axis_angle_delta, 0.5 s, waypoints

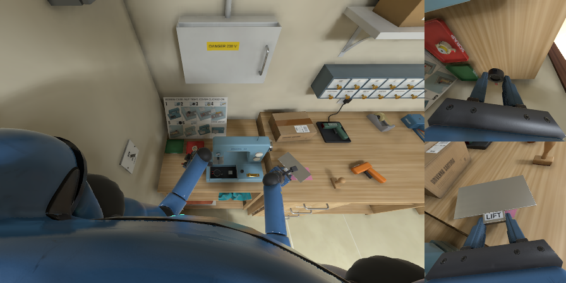R 506 -302 922, 56 -52 -65, -68 -73 0, 44. L 425 259 909, 5 53 -85, -100 9 -1, 34. Base. Head 15 57. Camera 97 18 1744, 52 14 -84, 25 -97 0

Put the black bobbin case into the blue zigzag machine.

right position: 0.0 0.0 0.0; rotation: -0.58 -0.81 0.13 0.1; gripper: 3.4
left position: -2.1 -10.4 -0.2; rotation: -0.35 0.77 0.53 0.3; gripper: 0.0
base: 0.0 0.0 0.0
head: -0.1 0.0
